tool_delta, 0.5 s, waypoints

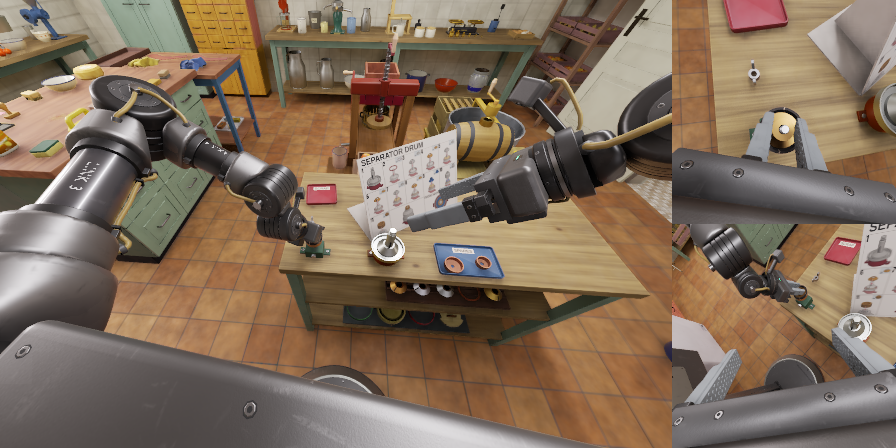R 145 238 229, -61 73 30, 64 23 73, 110. L -70 534 409, 23 82 52, 92 0 -40, 25. Base. Camera 645, 0 77 63, 100 0 0

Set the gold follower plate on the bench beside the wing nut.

R500500500 L509500488500500500475 B500500500
